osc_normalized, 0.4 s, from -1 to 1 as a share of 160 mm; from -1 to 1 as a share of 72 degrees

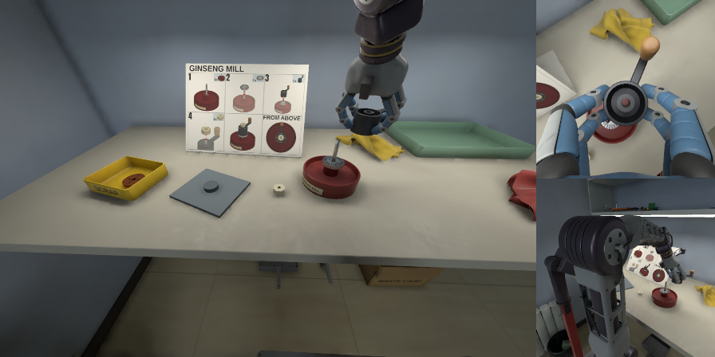R 756 -17 177, 41 -30 -86, -58 -82 1, 40, tips 19 -28 146, 18 28 146, -18 28 146, -18 -28 146. Camera 336 193 317, 80 3 -60, 4 -100 0

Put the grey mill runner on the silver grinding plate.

[-0.048, 0.275, -0.042, -0.001, 0.000, 0.045, 0.60, 0.000, 0.000, 0.000, 0.000, 0.000, 0.000, 0.000, 0.000, 0.000, 0.000, 0.000, 0.000]
